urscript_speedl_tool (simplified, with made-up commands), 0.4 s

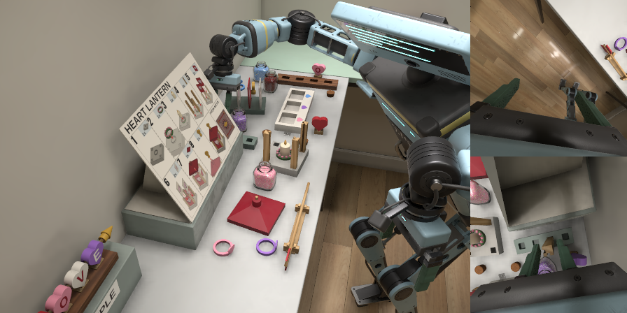R -69 758 1233, -8 96 -26, -95 0 30, 33. L 282 621 494, 0 100 0, -22 0 97, 110. Base. Camera 889, -2 61 79, 100 3 0

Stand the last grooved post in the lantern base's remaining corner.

right: speedl(in_tool([-0.020, -0.001, 0.068, 0.00, 0.00, 0.00]), a=5)
right: rq_move(179)
left: speedl(in_tool([0.000, 0.000, 0.000, 0.00, 0.00, 0.00]), a=5)
left: rq_move(0)
set_base([0.000, 0.000, 0.000])
